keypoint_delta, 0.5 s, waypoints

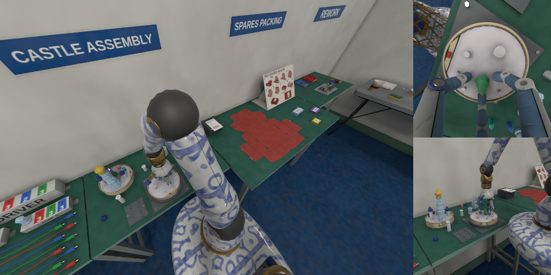R -212 676 337, 0 100 -1, -56 0 83, 43, tips 0 -29 147, 26 15 147, -26 15 147. Base. Camera 739, 0 73 68, 100 0 0

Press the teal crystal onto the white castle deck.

R509431529498500503503500496t500500500i500500500m500500500 B500500500
